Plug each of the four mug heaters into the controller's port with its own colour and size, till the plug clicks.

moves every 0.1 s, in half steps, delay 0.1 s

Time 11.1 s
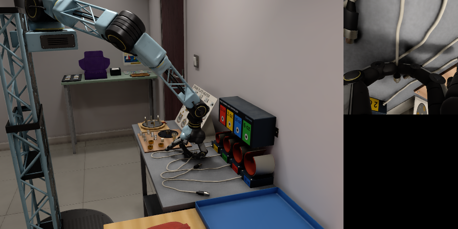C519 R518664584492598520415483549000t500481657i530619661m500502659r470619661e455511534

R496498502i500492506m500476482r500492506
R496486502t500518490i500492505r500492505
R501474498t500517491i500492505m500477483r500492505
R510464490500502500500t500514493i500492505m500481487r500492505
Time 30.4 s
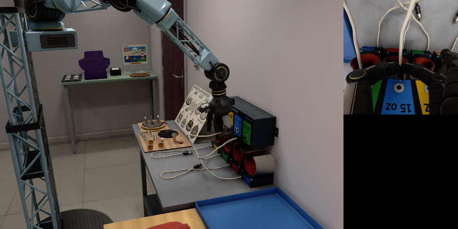C519 R552621551514599504473500596000t500488657i530594676m500507660r470594677e457475534

R506494499501502498500
R507494500
R507494500500502497500
R509496502
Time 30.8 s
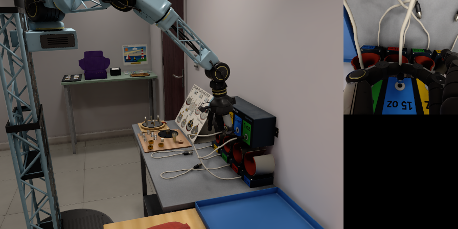C519 R553621551515599504474500597000t500488657i530594676m500507660r470594677e457475534

R510498503500500500500
R510500503
R510500503
R509500504
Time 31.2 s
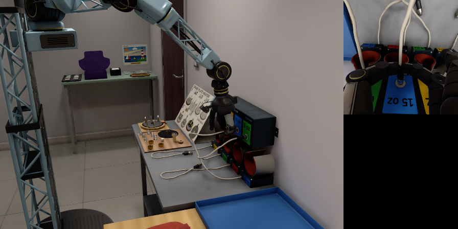C519 R555620551515599504474500597000t500488657i530594676m500507660r470594677e458476535

R511500506
R512498504
R513498503t500509495i500501500m500485490
R515498504t500511494m500482488
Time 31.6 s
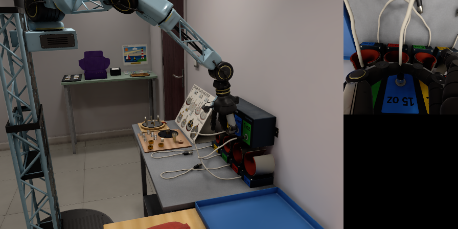C519 R557620552515599504474500597000t500489657i530594676m500507660r470594677e459477536

R518498506t500512493m500480486
R520496507t500513492m500477484
R521496506t500515490m500475481
R525494507m500474481
